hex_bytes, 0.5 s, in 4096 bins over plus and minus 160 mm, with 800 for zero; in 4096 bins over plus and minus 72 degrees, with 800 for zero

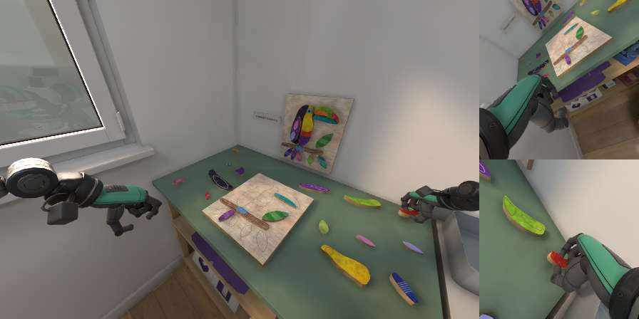R 617 467 413, -1 100 0, 23 0 97, 8, tips 18 31 106, 18 62 108, 7 44 65, -10 41 58, -22 41 53. L -256 343 280, 0 100 -1, -67 -1 -74, 17, tips 17 -25 106, 17 -69 108, 6 -43 74, -10 -40 66, -21 -39 60. Base. Camera 1289, 0 48 88, 100 1 0

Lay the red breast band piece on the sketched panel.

E0598575C8097FB8C3FFF8008008008008008008008008007F48097F6800800800800800800800800800D31800800800800800800800800800800800800800800800800800800
